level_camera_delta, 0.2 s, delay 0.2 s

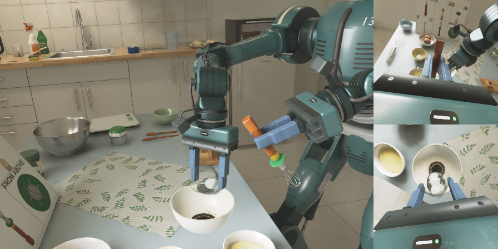R 29 344 598, -7 99 -12, -83 1 55, 57. L 120 219 514, -92 39 -5, -6 0 100, 16. Base. Camera 450, -2 34 94, 100 5 0

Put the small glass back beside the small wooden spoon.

R500501499509500495490 L500500500500500500484
